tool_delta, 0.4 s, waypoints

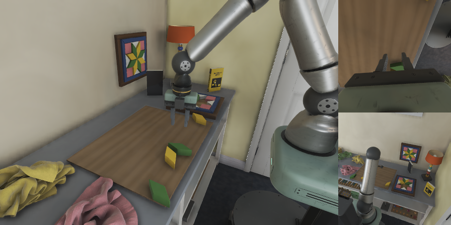R 51 364 622, 0 100 0, 98 0 -21, 39. Base. Camera 446, 1 46 89, 100 -3 0

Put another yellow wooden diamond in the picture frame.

R374494511500500492500 B500500500
